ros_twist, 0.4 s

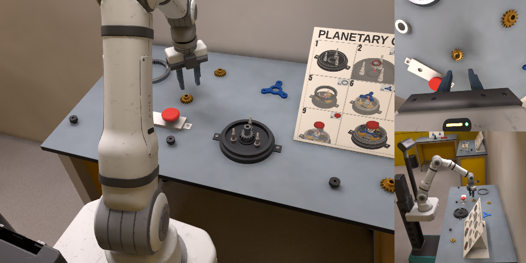R 566 121 88, 0 -1 -100, 68 -73 0, 38. Camera -187 -273 710, 64 33 -70, 39 -92 -7

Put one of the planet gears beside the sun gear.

twist: {linear: {x: 0.036, y: 0.058, z: -0.099}, angular: {x: 0.00, y: -0.01, z: -0.35}}
gripper: {position: 0.038}
